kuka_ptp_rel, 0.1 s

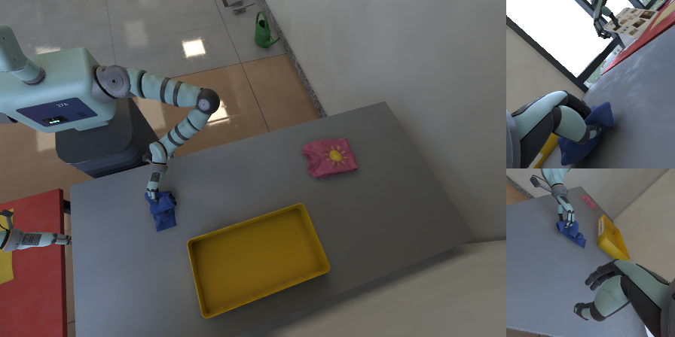R joints 98 64 -94 103 123 -41 -12, 513 -106 133, 0 1 -100, 34 94 1, 34, tips 12 16 104, 18 62 105, 4 63 105. L joints 63 79 -103 136 -19 -62 130, 412 197 25, 42 -19 -88, -81 36 -47, 4, tips 14 -33 103, 18 -50 105, 3 -49 105. Torso joints 216. Base. Camera 787 464 998, -36 16 -92, 31 95 4

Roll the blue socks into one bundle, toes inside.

R: GRIP(33.9)
L: PTP_REL {A1 2.51, A2 0.61, A3 -0.31, A4 0.79, A5 5.37, A6 1.49, A7 -2.66}
L: GRIP(0.0)
